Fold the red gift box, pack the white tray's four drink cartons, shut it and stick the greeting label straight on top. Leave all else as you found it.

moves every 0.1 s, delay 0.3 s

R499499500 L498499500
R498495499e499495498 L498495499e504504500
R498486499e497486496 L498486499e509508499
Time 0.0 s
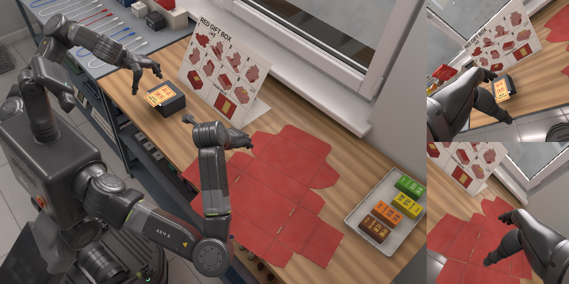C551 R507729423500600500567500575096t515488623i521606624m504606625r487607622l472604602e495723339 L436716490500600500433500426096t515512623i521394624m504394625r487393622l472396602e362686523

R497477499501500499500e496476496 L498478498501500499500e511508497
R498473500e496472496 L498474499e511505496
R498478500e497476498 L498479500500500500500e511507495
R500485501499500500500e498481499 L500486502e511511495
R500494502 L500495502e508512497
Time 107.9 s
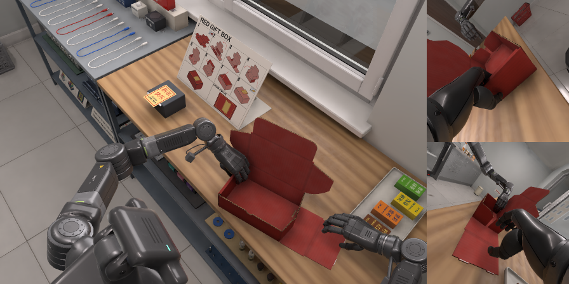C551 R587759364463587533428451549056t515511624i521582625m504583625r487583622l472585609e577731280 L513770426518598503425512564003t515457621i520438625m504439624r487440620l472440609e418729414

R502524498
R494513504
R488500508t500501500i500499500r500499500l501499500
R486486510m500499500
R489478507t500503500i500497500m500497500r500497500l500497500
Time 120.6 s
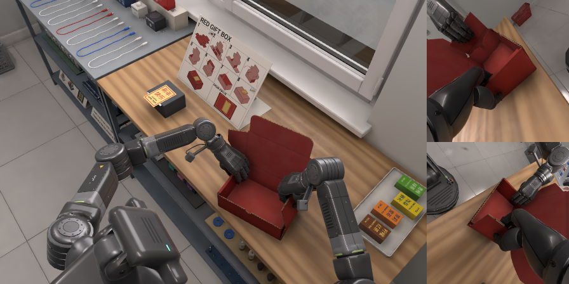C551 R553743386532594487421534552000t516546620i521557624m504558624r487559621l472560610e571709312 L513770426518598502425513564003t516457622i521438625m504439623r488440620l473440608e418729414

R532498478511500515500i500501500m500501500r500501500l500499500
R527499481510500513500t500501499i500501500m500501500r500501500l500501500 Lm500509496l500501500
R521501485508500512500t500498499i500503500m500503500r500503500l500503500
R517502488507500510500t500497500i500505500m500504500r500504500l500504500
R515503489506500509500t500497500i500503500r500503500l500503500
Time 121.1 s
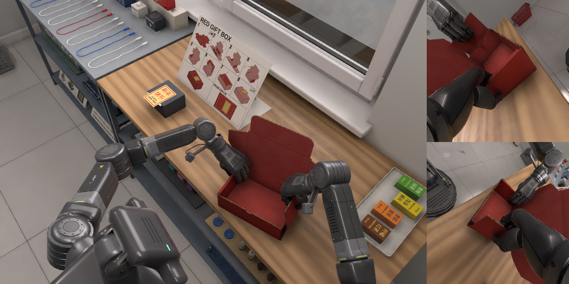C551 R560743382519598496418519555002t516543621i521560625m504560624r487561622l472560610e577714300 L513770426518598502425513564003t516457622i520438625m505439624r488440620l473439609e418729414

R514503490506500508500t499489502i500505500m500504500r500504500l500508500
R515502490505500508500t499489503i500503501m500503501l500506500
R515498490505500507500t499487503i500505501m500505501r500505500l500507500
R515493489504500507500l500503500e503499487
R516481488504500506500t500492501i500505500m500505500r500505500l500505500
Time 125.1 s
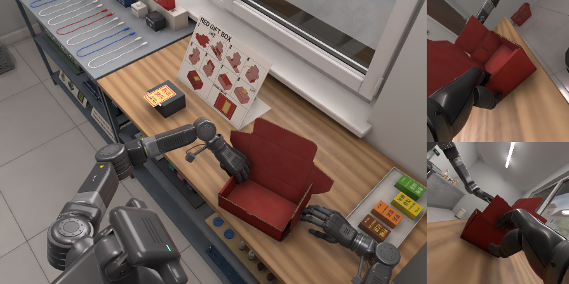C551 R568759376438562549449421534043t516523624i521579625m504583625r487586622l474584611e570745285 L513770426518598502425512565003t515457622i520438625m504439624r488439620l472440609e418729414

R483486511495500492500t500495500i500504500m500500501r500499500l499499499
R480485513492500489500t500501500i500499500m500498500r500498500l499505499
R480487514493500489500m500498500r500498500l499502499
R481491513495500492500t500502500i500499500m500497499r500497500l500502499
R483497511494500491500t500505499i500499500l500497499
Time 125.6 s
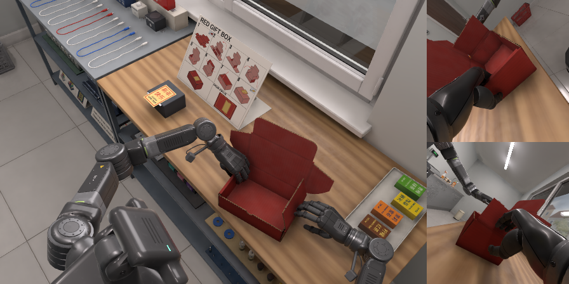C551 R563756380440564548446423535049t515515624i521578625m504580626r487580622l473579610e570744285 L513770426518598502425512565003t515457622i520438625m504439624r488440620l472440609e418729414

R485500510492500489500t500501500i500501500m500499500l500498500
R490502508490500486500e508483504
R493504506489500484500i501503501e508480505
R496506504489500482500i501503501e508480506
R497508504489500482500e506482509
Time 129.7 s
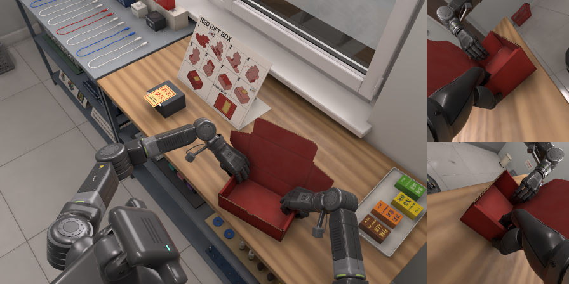C551 R560769390503599513414496551017t516534622i522566625m504566625r488564622l473563609e573728300 L514770426518598502425513564003t515457622i520438625m503439624r488440620l472440609e418729414

R497498501t504523491i500485495
Rt504523490i499486495m501494498r500496499l500498500
R496501502t504524489i499487495m501495498l499498500e500498501
R496502502t504525488i499487495m500495498r501497499
R496503502t504526487m500495498l500498500
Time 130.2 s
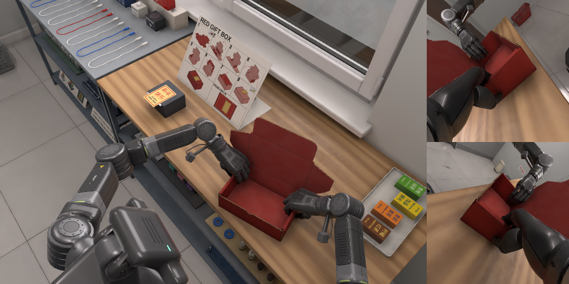C551 R561769390497598517415488551004t516539622i521558624m504559623r487559621l473561609e573730297 L514770426518598502425512564003t515457622i520438625m503439624r488440620l472440609e418729414

Ri499486495m500494498
Rl501497499
Rl500498499
hold
Lt500488495i500507498m501505498l501500500
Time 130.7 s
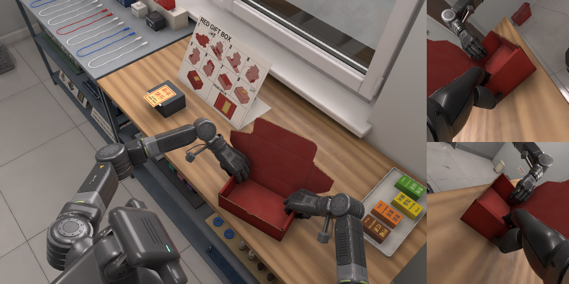C551 R561769390497598517415488551003t516540622i521558624m504559623r488559621l472560610e574729297 L513770426518598503425512564003t515457622i520438625m503439624r488440620l472440609e418729413

Lt501500500i500501500m500501500r500501500l500500499
Lt500501500i500499500m500499500r500499500l500499500
Lt500501500i500498500m500498500r500498500l500498500
Lt500501500i500497500m500497500r500497500l500497501
Lt500501500i500497500m500497500r500496500l500497500
Lt500510501i500496500m500495501r500495501l500493500
Lt500513501i500498500m500497501
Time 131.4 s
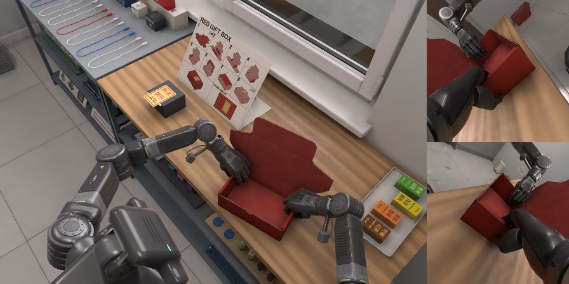C551 R561769390496598517415488551003t516540622i521558624m504558623r488559621l472559609e574729297 L513772426517598502424512564009t515460622i520435625m504437624r488438620l472438609e418729413

Lt500513501i501499500
Rt504525488r500497499l501498500 Lt500506501l500498500
Lt500501501r500499500
hold
L498491497502498502500
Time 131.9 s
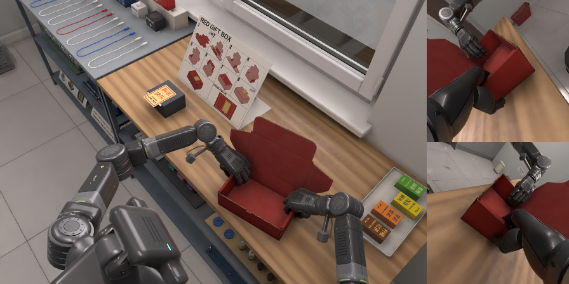C551 R561769391496598517415488551003t516540621i521558624m504559623r488559621l472559609e574729297 L513772426518598502424512564026t515474624i521432625m504433625r488433621l472431609e418729413

L496477491506494506500
L495462486507490508500i500501500
L494456482504487505500e487473509
Rt504524489m500493497 L498456479499484501500t500497500r500502500l500502501
L504459475494483498500t501493498i500503499m500501499
L510466471492482496500t500499500i500501500m500501500r500503500l500503500
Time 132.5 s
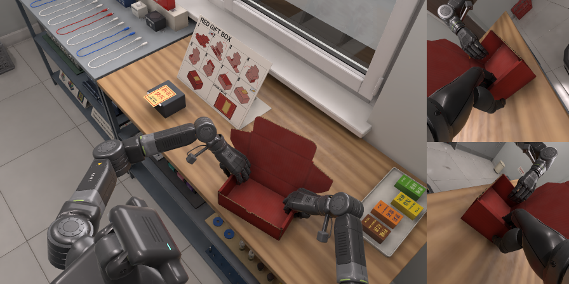C551 R561769391496598518415488551003t516540621i521558624m504559623r488559621l473559609e574729297 L512763423510599510418502558026t515473625i521433625m504433625r488432621l472430609e415722416

L513478470493481495500t501493498i500504499m500502500
L514488469495480496500t500501501i500500501m500501501l500503500
L515494469495479496500t500501500i500499500m501500500r500502500
L517495470496479497500t500493498i500504499m500502499r500504500l500504500
L518497470496479497500t500500501i500503500m500502500r500502500l500502500
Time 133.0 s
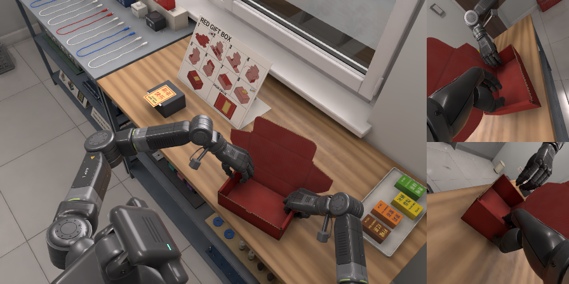C551 R560769391496598518415488551003t516540622i521558624m504558623r488558621l472559609e574730297 L516747410512599505406510531017t516467623i521436625m504434625r488435621l472434609e412718417

L519496470497479497500t500498501i500503501m500504501r500505500l500506500
L519498470497479497500t500500502i500503501r500505500
L520498471497479498500t500496500i500505500m500505500l500506500
L522498472497479498500t500495500i500507500m500506500r500505500l500506500
L523500474498480499500t500494500i500506500m500506500r500505500l500505500
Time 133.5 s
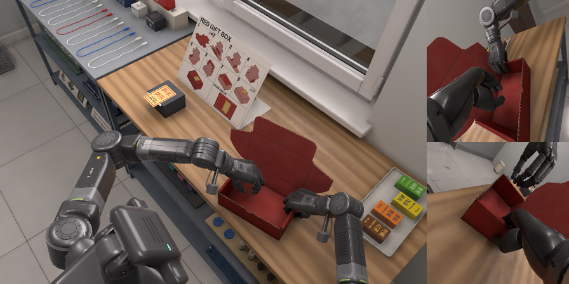C551 R560769391496598517415488551003t516540622i521558624m504558623r488558621l472559609e574730297 L523746397515599504401515501014t515467624i521438625m504437625r488439621l472438609e418718417

L524503477499482499500i500506500m500506500r500505500e543503486
L525505479500483500500t500495500i500505500m500506500r500504500e543501484
Rt503523490i500486495r500496498l500499499 L525505481501484500500t500489496i499507497m500503498r500502500e542500482
L525505480501484500500t502476490i498514494m500506497e542501480
L525505480500484500500t502478491i499512495e541502477
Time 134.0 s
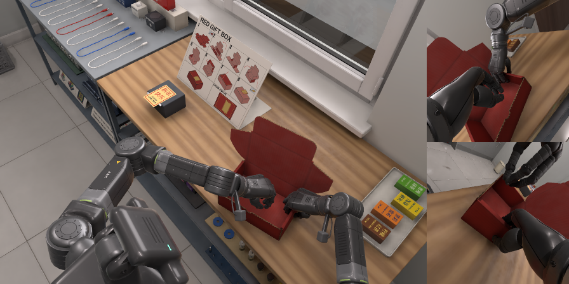C551 R561769391496598518415488551003t516540622i521559624m504558623r488558621l472559609e574730297 L534746385516599505407517468000t515460625i521446626m504445626r488447622l472447609e436721412

L520504484500487500500t503482493i500509496e533502480
L510502491t502494498i501503499m501500500e518501488
Lt501499499i500502499
hold
L499499500500500499500m500501500
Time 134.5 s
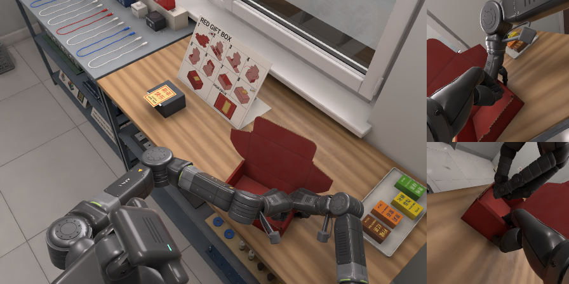C551 R561769391496598518415488551003t516540622i522559625m504559624r487558621l472559609e574730298 L547749376514599509418517445000t514455624i522449626m504449625r488449622l472447609e456721402

hold
Ri498487494m501492496 L499499500
hold
hold
L498499501
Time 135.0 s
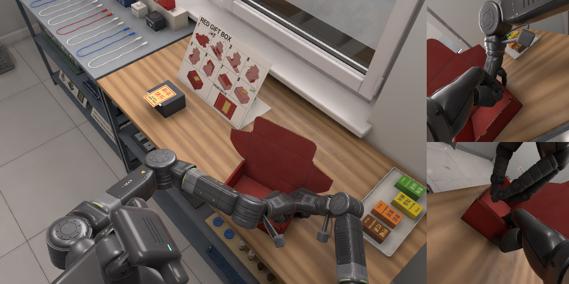C551 R561769391496598517415488551003t516540622i521559625m504559623r487558620l472559609e574729298 L547749376514598510419517444000t514457624i522448626m504448625r488449622l472447609e456722402

L497499501
L497499501
hold
hold
hold
L499507504500501500500
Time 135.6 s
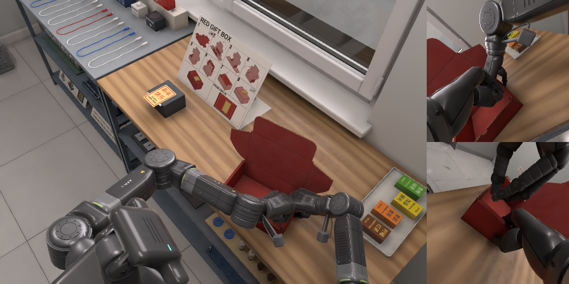C551 R561769391496598517415488550003t516540622i521559624m504559623r487558620l472559609e574729297 L547749376514598510419517444000t514457624i522448626m504448625r488449622l472447609e456722403

L500515507
L499519507500501500500
L498516503
L497514501
L497518501
L497519501
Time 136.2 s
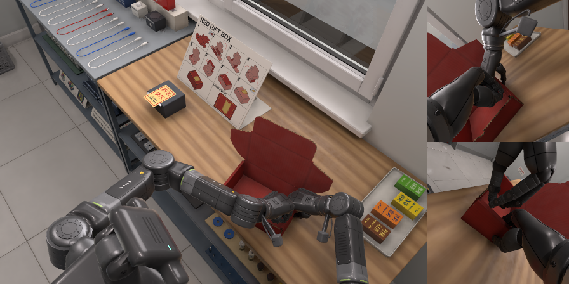C551 R561769391496598517415488550003t516540622i521559624m504559623r487558620l472559609e574729298 L547753378515598510418518445000t514457624i522449626m504448625r488449622l472447609e454724403

hold
Rt504521490m500491495l501498500 L497518500
hold
Li500501500
hold
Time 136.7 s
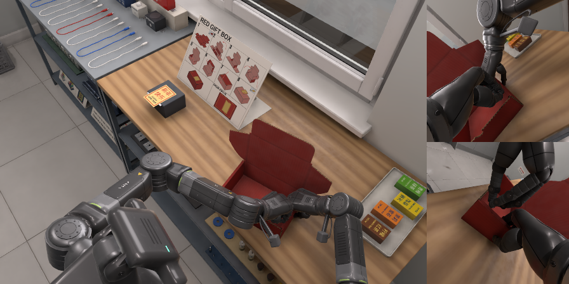C551 R560769390497598517415488551003t515540622i521559624m504559624r487559621l472559609e573730298 L547754378518598510419520445000t514458624i522450625m504449625r488449622l472447609e453726403

Rt504516494i500489496m501492496r501497499
Rt503512496i500491497m501493496
Rt503510497i500493498m501494497
R497504500t502509497i500494498
R498505500t502509497i500495498m501495497r500498499 Li500500499
R498506500t502509497 Lt500497499
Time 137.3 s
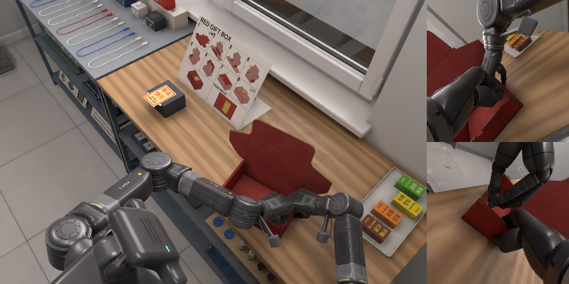C551 R560769390497598517415488551004t515540622i521559625m503559623r488559621l472559609e573730298 L547754378518598510419520445000t514458624i522450626m504449625r488449622l472447609e453726403

Ri499496499
Rt502508498i499497499m500496498 Li500501500
Rr500499500
Ri500497499
Rt502509497i500496499
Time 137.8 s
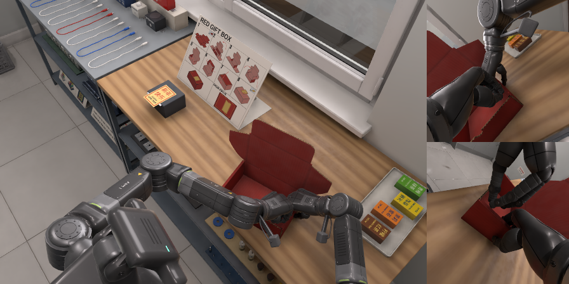C551 R560769391497598518415488551005t516539622i521559624m504558623r488558620l472558609e573730298 L547754378518598510419520445000t514457624i522449625m504449625r488449622l472447609e453726403

Rt501507498i500497500m500497499 L497516500
Rt500502500i500499500m500499500r500499500l500499500 L495507500
Rt500499500i500501500m500501500r500501500l500501500 L493496500e500492503
Rt500499500m500501500r500502500l500502500 L493485500500501503500
R498498500t500498500i500502500m500502500r500503500l500503500 L490476501
R497479500498502496500t500498500i500503500m500503500r500503500l500503500 L478473503501503501500t500501500i500499500m500498500r500497500l500498500
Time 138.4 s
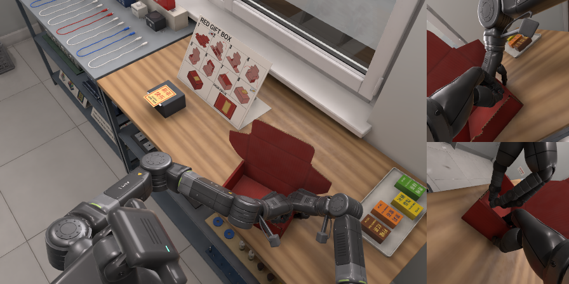C551 R560770391496598518415488551006t516537623i521559625m504558623r488558621l472558609e573730298 L546754378517598510419519445000t514457624i523447626m504449625r488449622l472447609e453725404

R496460500495504493500i500501500m500501500r500501500l500501500 L464479507500504501500t500507500i500493500m500493500r500492500l500494500
R496447500494506492500t500493500i500505500m500506501r500507500l500508500 L456483511500505500500t500511500i501488501m500492500r500490500l502494499
R497447498495506494500t500494500i500503500m500503501r500504501l500507500 L455486513500506500500t500505500i499497500m500498500r500498500l500497500e457494520
R500454492497505497500t500489501i500508501m500508502r500509501l500510500 L457488514500506500500t500506501i499496500m500496501r500496500l500494500e456493518
R502464484499504499500t500495501i500503500m500503501r500503501l500504500 L460490514500505500500m500496500r500497500
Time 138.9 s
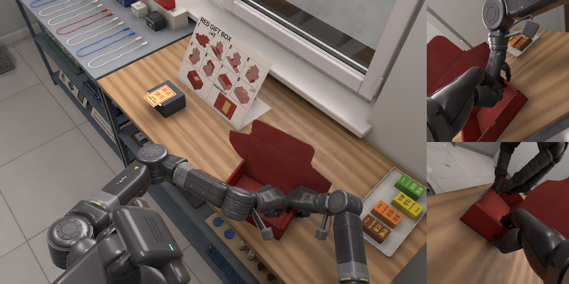C551 R560764391501599515415493553012t516535623i521562625m504562623r488562621l472562609e574727298 L539746379515598510417517448000t514459624i522446626m504446625r488446622l472445609e448721407

R504478479500504500500t500491501i500507500m500508501r500507500l500507500 L462493515499504501500t501507500i500494499m500493500r500493500l500492500
R505487477500504500500t500497500i500502500m500502500r500502500l500502500e508494478 L463494515500505501500t501501500i499499500m500498500r500498500l500498500
R507495477499505501500t500493500i500507500m500507500r500507500l500507500e507496476 L464495516500505501500t501505500i499495500m500494500r500494500l500494500
R509497476499506501500t500498500i500502500m500502500r500502500l500502500 L464495517500504500500t501502500i500498500m500497500r500497500l500497500
R511498476499507501500t500493500i500507500m500507500r500507500l500507500 L464495517500504500500t500507500i500493500m500493500r500493500l500493500
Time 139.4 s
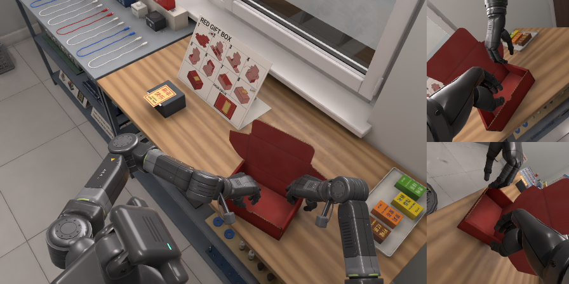C551 R561744385507599510420500560033t515523624i521571625m504571625r487572622l472574609e579717293 L518740387516598508412518456018t514470624i522437625m504437625r488436622l473434609e423718416

R513498475499507501500t500498500i500502500m500502500r500502500l500502500 L464495517500504500500t500502500i500498500m500499500r500499500l500499500
R514498473499507501500t500493500i500507500m500507500r500507500l501506500 L465496517500504500500t500506500i500494500m500494500r500494500l500494500
R515498472499507501500t500498500i500502500m500502500r500502500l500501500 L466496517500504500500t500502500i500498500m500498500r500498500l500498500
R516498471499508501500t500493500i500507500m500507500r500506500l500506500 L467496517500504500500t500507500i500493500m500493500r500493500l500493500
R517499469499509501500t500498500i500502500m500502500r500501500l500502500 L467496517499503500500t500502500i500498500m500499500r500499500l500499500
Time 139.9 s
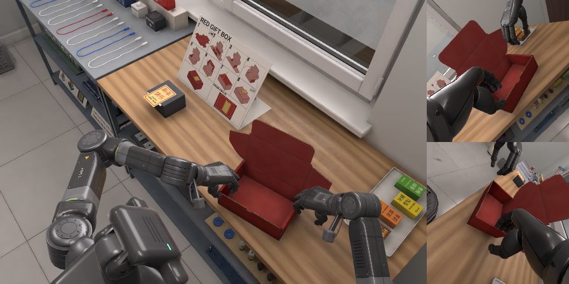C551 R566743375507599508426500567045t515517624i521577625m504577625r487578622l472580609e581716283 L502738394516598507409518462029t515475624i521431626m504431625r488431622l473429609e405717417

R518500467499509500500t500493500i500506500m500506500r500506500l500506499 L467497517499503500500t500507500i500494500m500494500r500494500l500494500
R519499466499509500500t500498500i500501500m500501500r500502500l500501500 L467497517500503501500t500502500i500499500m500499500r500499500l500499500
R521500464499510501500t500493500i500506500m500506500r500507500l501503500 L468497517500503500500t500507500i500494500m500493500r500493500l500493500
R522500461500510501500t500498500i500502500m500502500r500502500l500502500 L469498517500503500500t500501500i500498500m500498500r500498500l500498500
R523502458500511501500t500493500i500507500m500507500r500507500l500506498 L471498517500503500500t500506500i500493500m500493500r500493500l500494500
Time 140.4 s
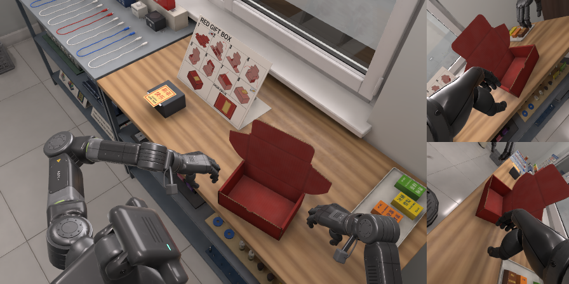C551 R575743359507600506437500578060t515509624i521584625m504585625r487585622l472587609e582715264 L485737402517598506407518467043t515482624i521424626m504424625r488424622l473422609e378713410

R525502455499512501500t500498500i500502500m500502500r500502500l500502499 L471498518500503500500t501502500i500498500m500499500r500499500l500499500
R527504453499512501500t500493500i500507500m500507500r500507500l500507497 L472498517500503500500t501507500i500494500m500494500r500494500l500494500
R529504451499513500500t500498500i500502500m501502500r500502500l500504498 L474498517t500506500i500495500m500495500r500495500l500498500
R530506448500513500500t500493500i500507500m501507500r500507500l500507497 L483499511t500505500l500497500
R531506447500514501500t500497500i500502500m500503500r500502500l499505498 Ll500498499
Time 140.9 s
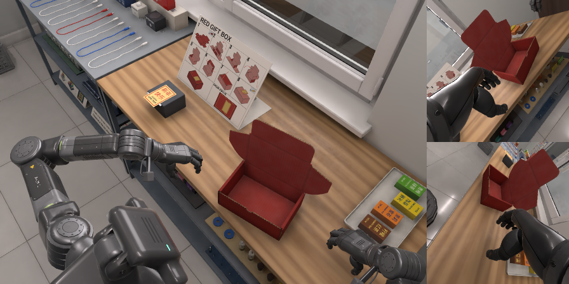C551 R586744340506600504452499588072t515503624i521590625m503590625r487591622l473590609e578711243 L471736411517598505406518472054t515488624i521418626m504418625r487418622l473416610e362708401

R532507446500514501500t500493500i500507500m500507500r500507500l499509496 L498500501
R532507447499515501500t500497500i500503500m500503500r500503500l499506497
R532507447499514500500t500494499i500506499m500507500r500507499l499507497 Ll499497499
R531507448499514501500t500497500i500503500m500504500r500503499e481482477 Ll499497499
R531507448500514501500t500495499i500505499m500506500r500506500l499506497e483487481
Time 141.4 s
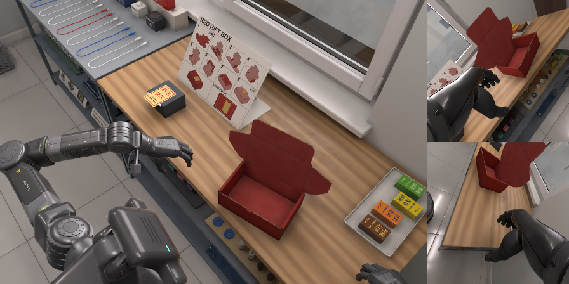C551 R600747318506600503470499596087t515496625i521598626m504597625r487598622l473595607e571702227 L465735414517598505405518473065t515493624i521414626m504414625r487413622l473413610e358706398

R530507451500514501500l499505497 Ll499496499
R520504467499509500500
R509502485l500502499 Ll499497499
hold
hold
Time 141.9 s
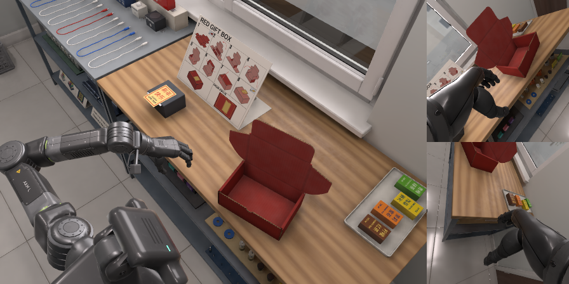C551 R615750293505600502493499600096t515489623i521605624m504606626r487607622l472603603e562694216 L465736414517598505405518473065t515493624i521414626m504414625r487413622l473413610e358707398

hold
hold
hold
L501501501
hold
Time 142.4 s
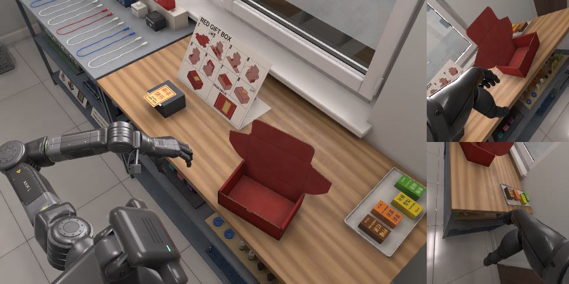C551 R617751289505600500497500600096t515488623i521606624m504606625r487607622l472604602e562693215 L465735414517598505405518473065t515493624i521414626m504414625r487413622l472410609e358707398

hold
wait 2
B500497506
R500499501 B499492517
B498485531
B497479543
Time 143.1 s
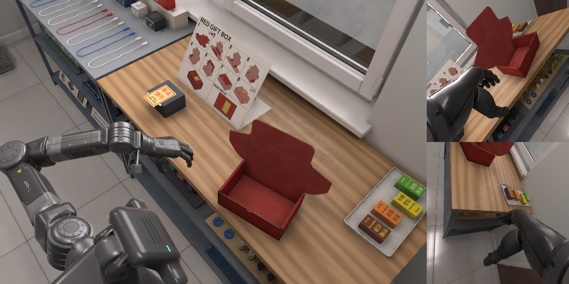C551 R617751290505600500496500600096t515488623i521606624m504606625r487607622l472604602e562693215 L465736414517598505405518473065t515493624i521414626m504414625r487413622l472410609e358707398

B496474553
B496470562
B496466570
B497464575
B497462580
